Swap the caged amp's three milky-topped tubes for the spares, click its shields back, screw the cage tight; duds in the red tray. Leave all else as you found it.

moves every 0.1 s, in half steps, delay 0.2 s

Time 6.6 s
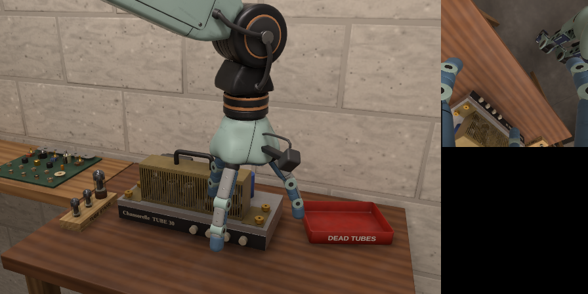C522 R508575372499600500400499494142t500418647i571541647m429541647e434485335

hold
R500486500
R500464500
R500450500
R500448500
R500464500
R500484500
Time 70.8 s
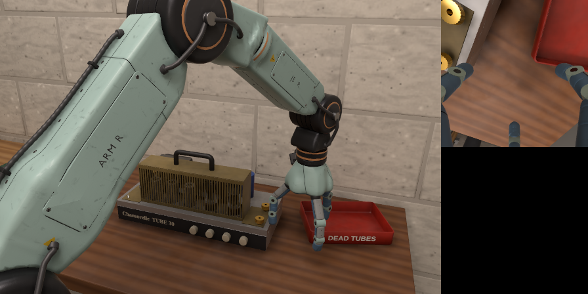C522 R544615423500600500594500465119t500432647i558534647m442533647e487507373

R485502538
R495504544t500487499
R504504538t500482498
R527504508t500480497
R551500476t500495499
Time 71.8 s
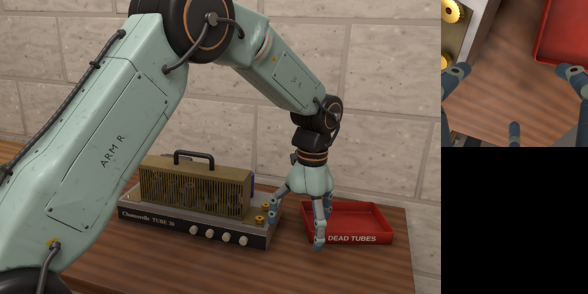C522 R544615422500600500594500465120t500430646i558534647m442533647e487507373

R497502527
R501504535t500491499
R499504537t500489499
R520504520t500486498
R541502493t500486498
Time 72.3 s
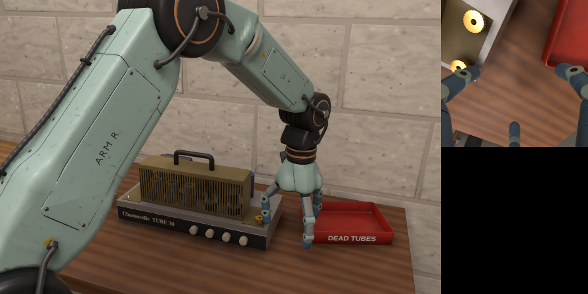C522 R540614427500600500594500466113t500442647i558534647m442533647e485507375

R530500463t500497499
R496500448t500503501
R466498472
R456498507t500503501
R476502524
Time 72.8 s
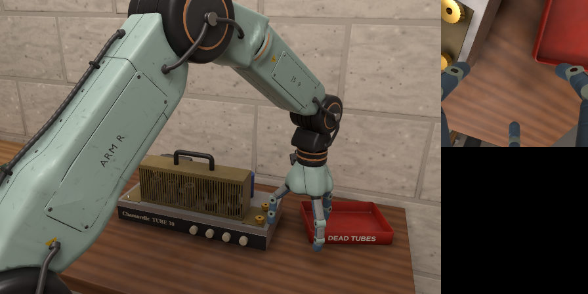C522 R544615422500600500594500465121t500429646i558534647m442533647e487507373

R499502528t500496499
R502504537t500491499
R499504537t500488498
R521502519t500485498
R542502495t500485498
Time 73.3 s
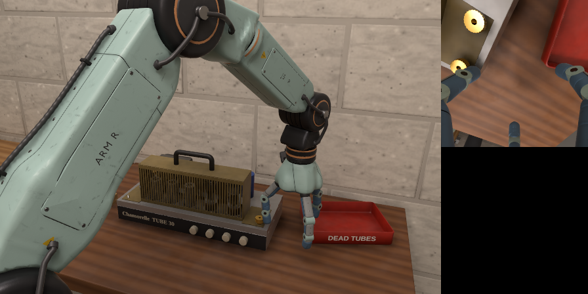C522 R539614427500600500594500466112t500442648i558534647m442533647e485507375

R529500464t500496499
R494500449t500503501
R466498472t500505501
R458500505
R477500523t500502500
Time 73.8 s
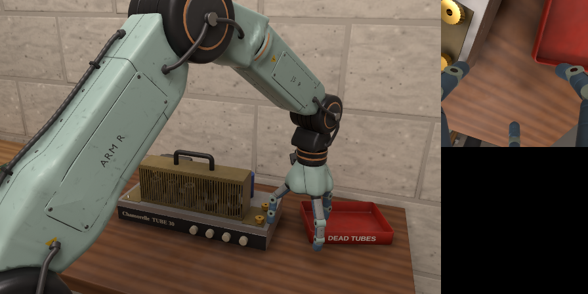C522 R544615422500600500594500465122t500428646i558534647m442533647e487507373

R499502528
R501504535t500491499
R498502536t500489499
R521502519t500486498
R542502495t500485498
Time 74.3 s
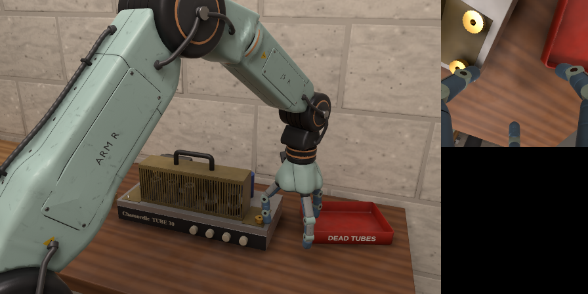C522 R540614426500600500594500466113t500441648i558534647m442533647e485507374

R529500464t500497499
R494500449t500503500
R464498471t500505501
R458500505
R477500523
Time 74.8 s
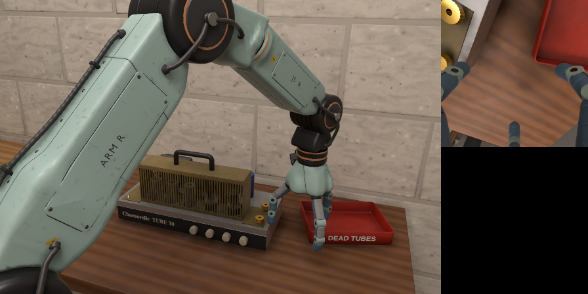C522 R543615421500600500594500465120t500430646i558534647m442533647e486506372

R499502528
R502504537t500491499
R499502537t500489498
R520502520t500486498
R541502493t500486497
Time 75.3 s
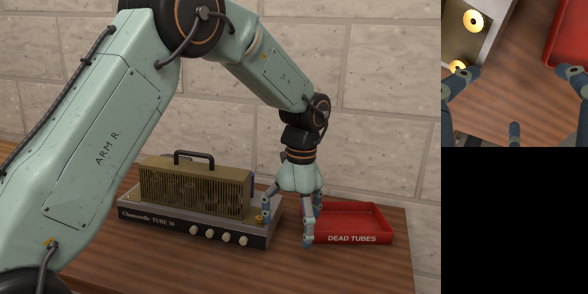C522 R540614427500600500594500466113t500441648i558534647m442533647e485507375

R529500464t500497499
R496500448t500503501
R466498472
R458500505t500503501
R477500523
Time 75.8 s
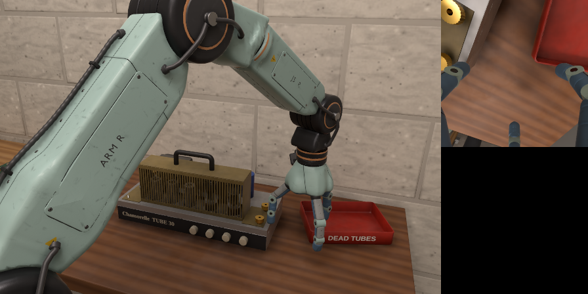C522 R543615421500600500594500465120t500430646i558534647m442533647e486505372

R499502528
R502502537t500491499
R499502537t500489498
R520502520t500486498
R542502495t500486497
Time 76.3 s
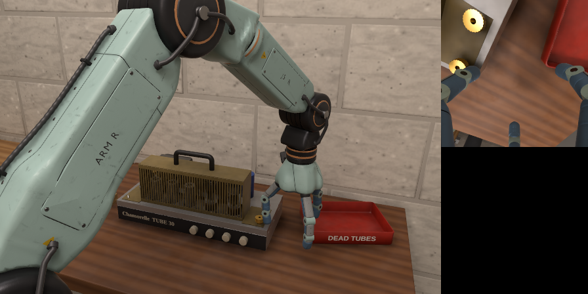C522 R540614427500600500594500466113t500441648i558534647m442533647e485507375

R531500471t500496499
R505500459t500503501
R489500464
R489500474t500504501
R496500486
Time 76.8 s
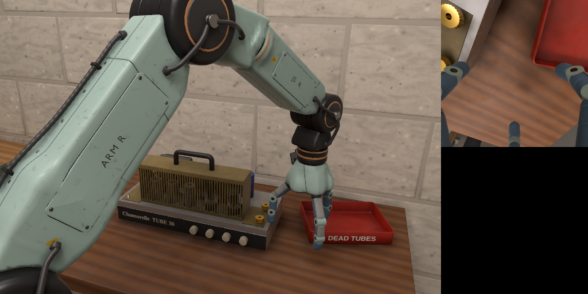C522 R544614422500600500594500465121t500429646i558534647m442533647e487507372

hold
R500500500
hold
R496500502
R478500513
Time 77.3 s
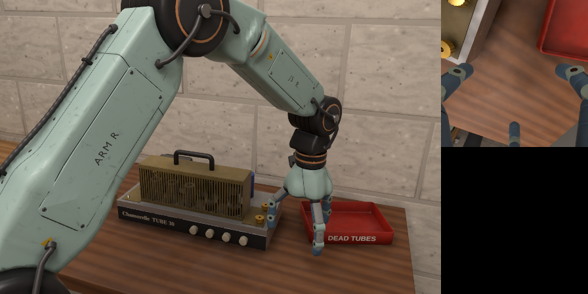C522 R543615420500600500594500465119t500432647i558534647m442533647e486506371

R463500523
R476500527
R499500528
R503502535t500490499
R499502537t500488498
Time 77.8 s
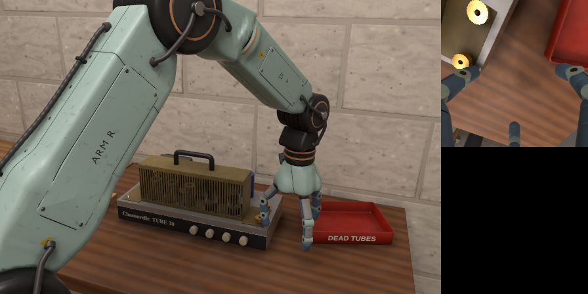C522 R539614424500600500594500466113t500441648i558534647m442533647e485506373

R518502519t500486498
R541502493t500486498
R530500463t500497500
R496500448t500503501
R466498472t500505501
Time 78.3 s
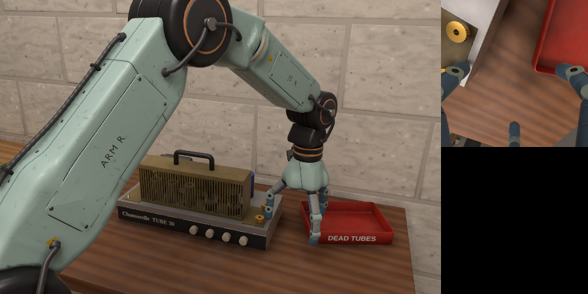C522 R545615425500600500594500465123t500427646i558534647m442533647e488509374

R456500507
R476502524
R499502528t500496499
R502504537t500491499
R499502537t500488498
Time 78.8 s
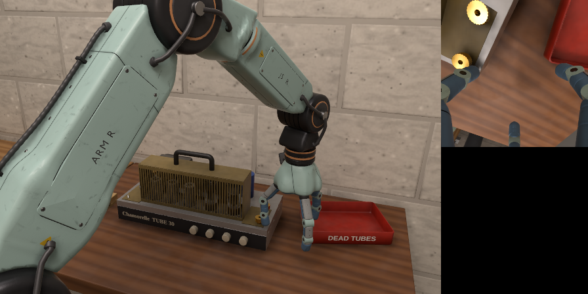C522 R539614424500600500594500466113t500441648i558534647m442533647e485506373

R519502517t500486498
R542502492t500486497
R529500464t500497499
R496500451t500503501
R466498472t500505501
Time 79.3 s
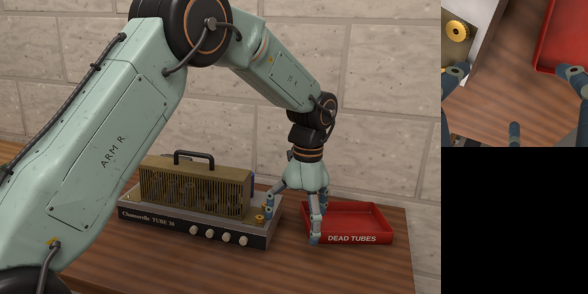C522 R545615427500600500594500465122t500427645i558534647m442534647e488509375

R458500505
R477500523
R499502528
R502504537t500491500
R499502537t500488499
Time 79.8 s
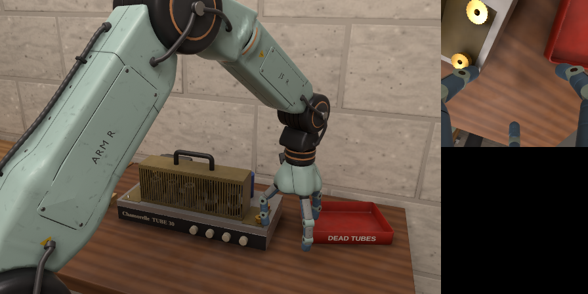C522 R539614424500600500594500466113t500440647i558534647m442533647e485506373

R518502519t500486498
R541502493t500486498
R529500464t500497499
R497500449t500503501
R467498471t500505501
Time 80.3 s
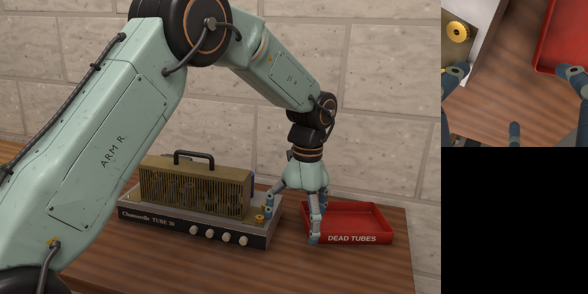C522 R545615425500600500594500465122t500427646i558534647m442533647e488509374

R456500504
R476500524
R499502528t500496499
R502504537t500491499
R499502537t500488498
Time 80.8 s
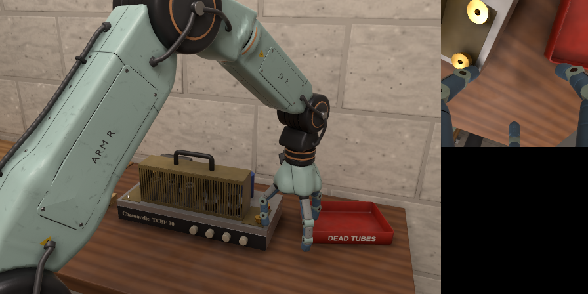C522 R539614424500600500594500466113t500441648i558534647m442533647e485506373

R520502520t500485498
R542502495t500485497
R529500464t500497499
R496500451t500503501
R469498472t500505501
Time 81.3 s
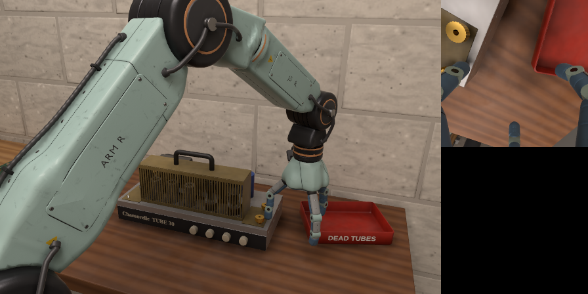C522 R545615425500600500594500465123t500427645i558534647m442533647e488509374

R461500505
R480500522
R499502526
R500502533t500492499
R498502536t500490499
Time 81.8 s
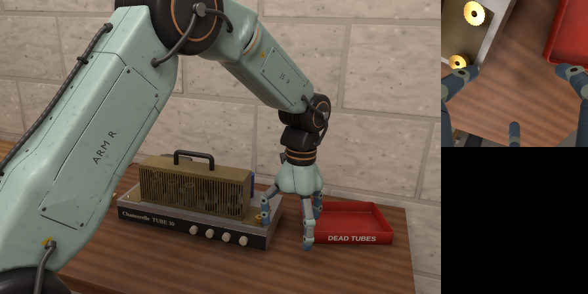C522 R539614424500600500594500466114t500439647i558534647m442533647e485505373

R518502519t500488499
R541502493t500488498
R528500466t500498500
R494500452t500503500
R467498474
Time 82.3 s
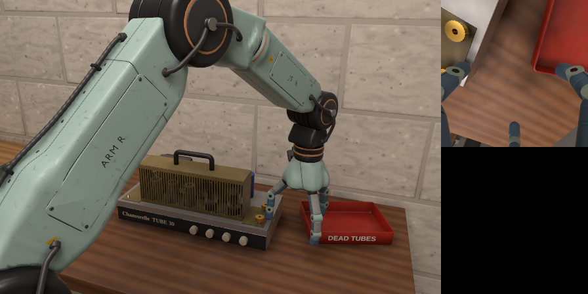C522 R545615425500600500594500465122t500427646i558534647m442533647e488509374

R459500504t500503500
R479500521
R499502526
R500504533t500492500
R499504534t500490499
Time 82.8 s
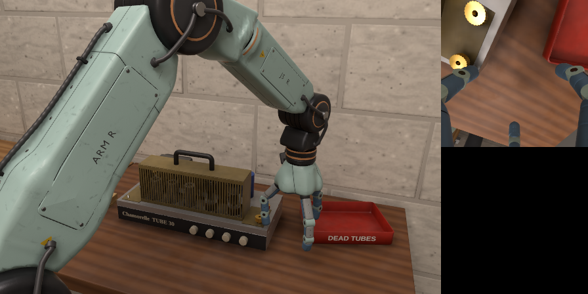C522 R539614424500600500594500466114t500439647i558534647m442533647e484505373

R518502519t500487499
R539502495t500488498
R528500466t500498500
R496500451t500503500
R469498472
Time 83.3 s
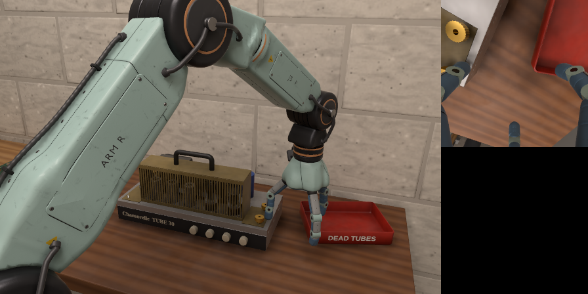C522 R545615427500600500594500465122t500427646i558534647m442534647e488509375

R459500504t500503500
R477500523
R500502527
R500504533t500492499
R498502533t500490499
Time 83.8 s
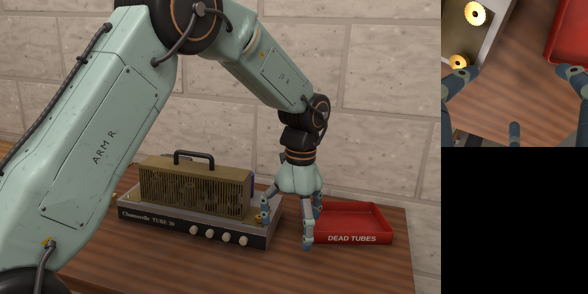C522 R539614424500600500594500466114t500439647i558534647m442533647e484505373

R518502516t500488499
R541500493t500490499
R531500471t500499500
R503500460t500503500
R489500464t500504500
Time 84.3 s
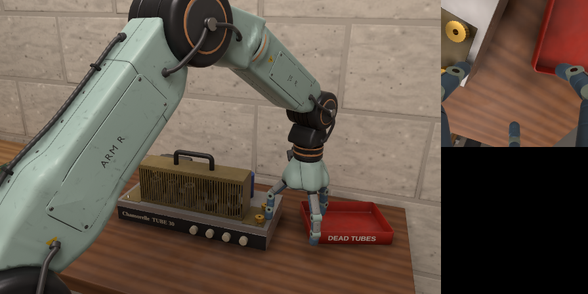C522 R545614427500600500594500465122t500428646i558534647m442534647e488509375

R490498472
R496500486
hold
hold
hold
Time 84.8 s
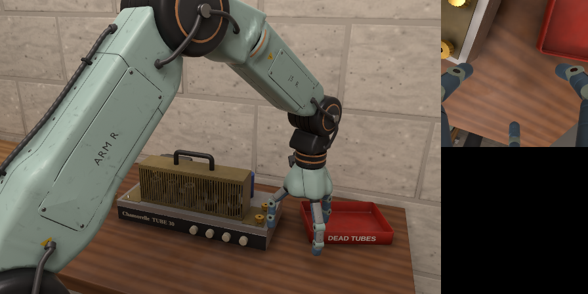C522 R543614420500600500594500465119t500432646i558534647m442533647e486506371

R492488503500514500500t500512500i491494500m510494500
R482474508500530500500
R475472513500538500500i491494500m510494500
R474478514500542500500t500505500i490494500m510494500
R474482514500544500500t500504500i490495500m510494500
R474482514499546501500t500505500i490494500m510494500
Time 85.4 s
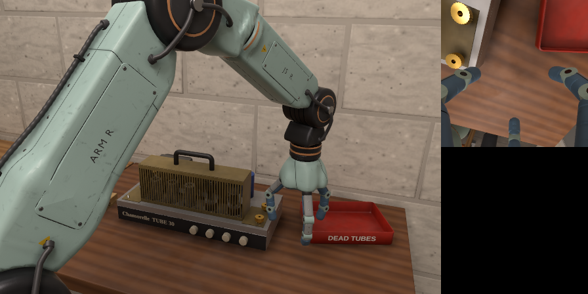C522 R540610421500600500586500449098t500443646i550529647m451528647e484504371

R473482516501544501500t500507500i490494500m510494500
R473484516501544501500t500508500i490494500m511494500
R472486513500544500500t500511500i489494500m511494500
R474486514500544500500t500512500i489494500m511494500
R474486514500546500500t500512500i489494500m511494500
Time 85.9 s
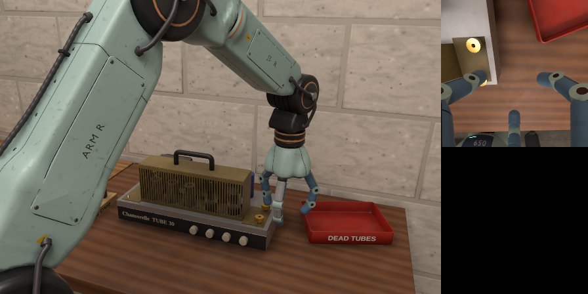C522 R533606425500600500557500418070t500452647i535520647m466519647e479501370

R472490513500546500500t500512500i490494500m506496500
R471494514501544501500t500512500i495497500m505497500
R474500514501542501500t500512500i496498500m504498500
R479514511499536501500t500504499i492495497m508495497
R485524508499528501500t500516493i476486487m524487487
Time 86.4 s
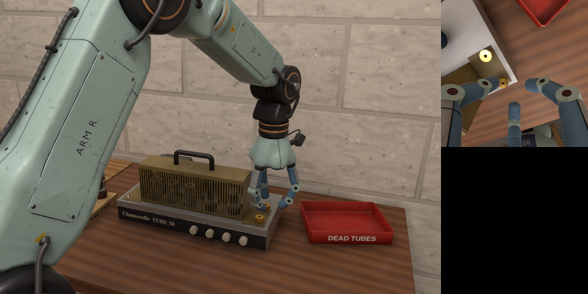C522 R525602430500600500515500401034t500472647i521512647m479512647e474499370

R492520506500516500500t500506498i492495497m508496497
Rt500515494i486492491m514492491
Rt500494504i512508506m488508506
hold
R500502500
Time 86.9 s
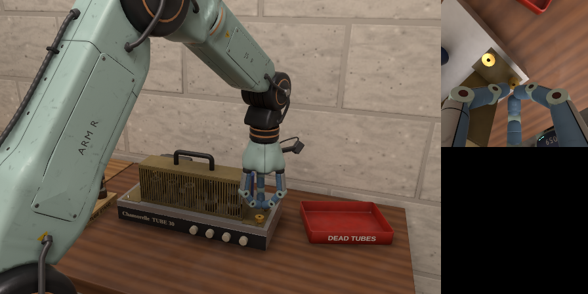C522 R522606431500600500497500400003t500486643i507503641m493503641e475500372

R497518500
R496536499m498501501
R497538500
R499528501
R500516500
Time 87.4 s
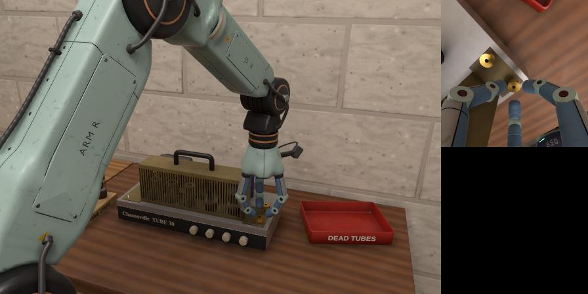C522 R521610431500600500498500400026t500479647i518511647m482511646e475501373

hold
hold
hold
Rt500505500i496497500m505497500
hold
Rt500505500i495497500m505497500
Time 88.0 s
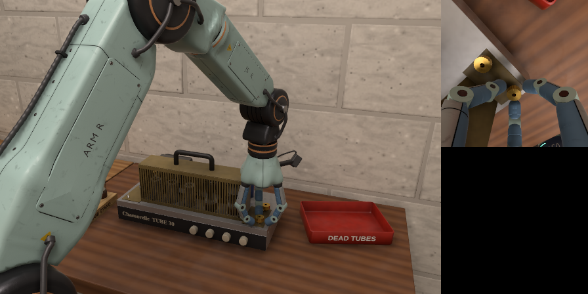C522 R521614431500600500498500400027t500479647i518511647m482511647e476502374

Rt500505500i495497500m505497500
Rt500501499i498499499m502499499
Rt500506497i491495495m509494495
Rt500512494i484491490m516490490
Rt500516492i480489487m520488487
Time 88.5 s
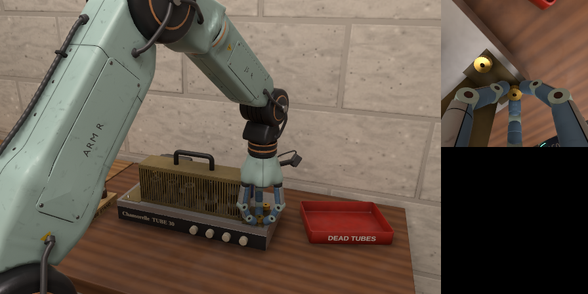C522 R521614431500600500498500400017t500484647i514508648m486508648e476502374

hold
R500498500
R500494500t500515492
R500492500
R500492500
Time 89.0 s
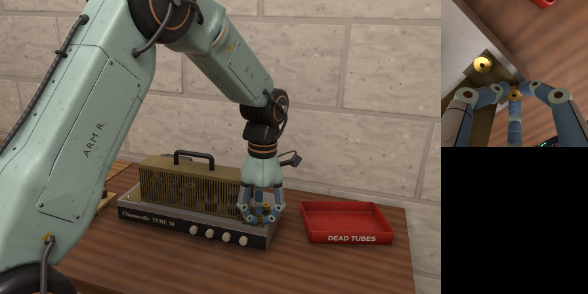C522 R521614431500600500498500400014t500485646i513507646m488508646e476502374

R500490500
R512484511
R530478529
R546482557
R555490586
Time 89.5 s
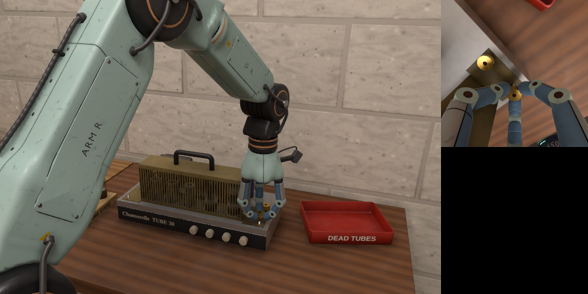C522 R523610433500600500498500400013t500485646i513507646m488508646e477503375

R550502603
R535514608
R518526588
R504536552
R498530523
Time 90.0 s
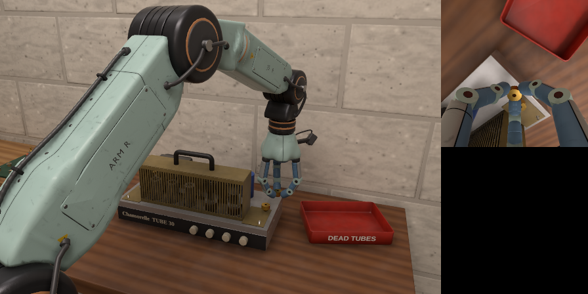C522 R535610457500600499498499400013t500485646i513507646m488508646e487523391

R498514506
hold
hold
Rt500511494i485493492m514490491
Rt500504499i495497498m505497498
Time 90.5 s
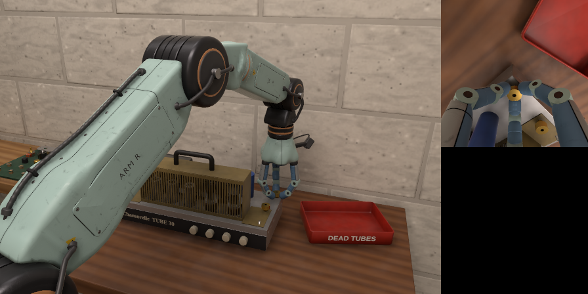C522 R535615462500600500498500400013t500485646i513507646m488508646e487527393

Rt500499500i501500500m499501500
Rt500497500i503501500m497502500
Rt500496499i503502499m496502499
hold
Rm497502500
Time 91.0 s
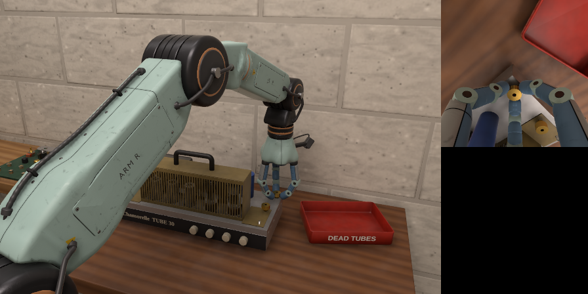C522 R535615462500600500498500400019t500482646i516508646m485509647e487527393

Rt500499501i502502501
R500496500t500499501
R498468496
R494438489500496500500m499500500
R485432468500482500500
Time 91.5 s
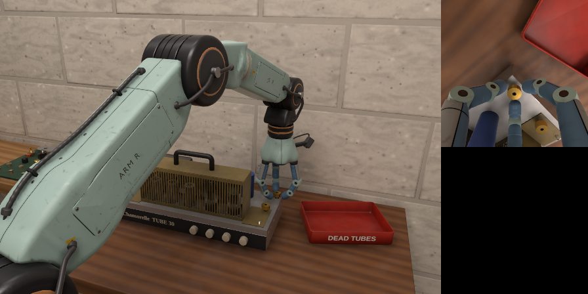C522 R534614461500600500498500400026t500479647i518510646m482511646e487527393

R476446449500464500500
R471474437500450500500
R471506437499446501500
R477538453499464501500
R487558472
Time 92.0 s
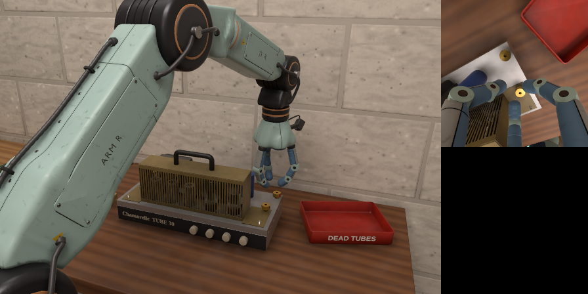C522 R529602450500600500527500404026t500479647i518510647m482511646e481512384

R495556488499498499500
R498540496
R500520500500500500500
hold
R500500500
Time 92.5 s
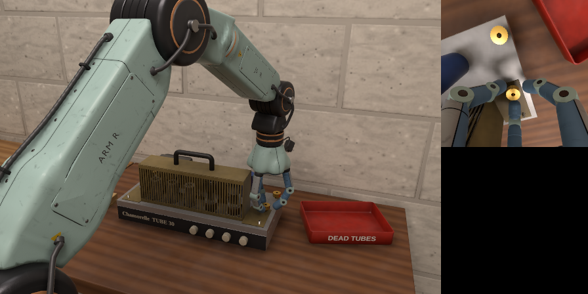C522 R526614445500600500537500407026t500479647i518510647m481511646e481510382

hold
Rt500505500i496498500m503498500
hold
Rt500505500i495498500m503498500
Rt500505500i495498500m504498500
Rt500500499i496497500m504498500
Rt500500499i495497500m499500500
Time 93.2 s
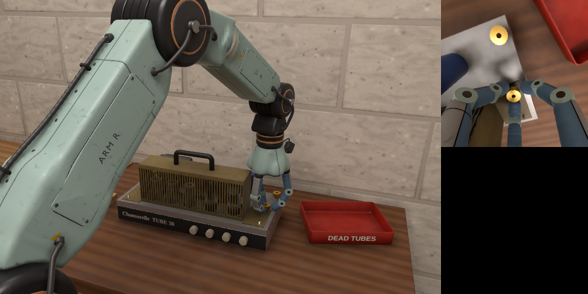C522 R526614445500600500537500407018t500483647i514508647m484510646e481510382

Rt500507497i493496496m507495496
Rt500514494i486493491m514491492
Rt500514494i487493491m515491492
R500498500
R500496500
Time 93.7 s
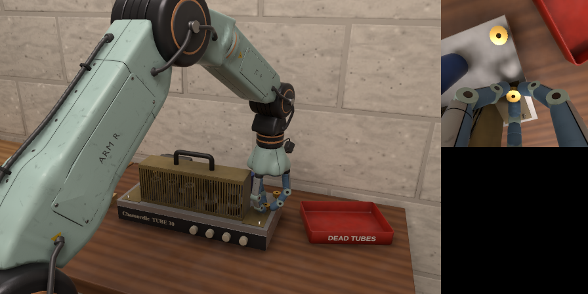C522 R526614445500600500537500407015t500485646i511507646m485509646e481510382

R500494500
R500492500
R500490500
R503488503
R520492520
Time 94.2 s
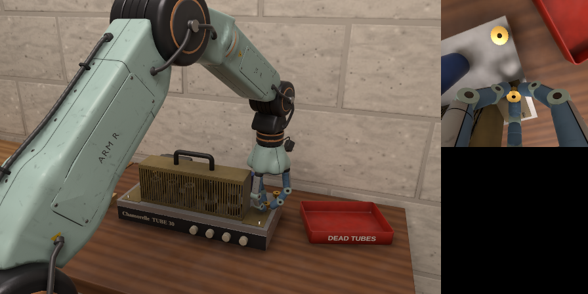C522 R526613445500600500537500407014t500485646i511507646m485509646e480510382

R532502536i486491492m515490491
R525518535
R507528525t500513494i486491491
R498520511i485491491
Rm516490491
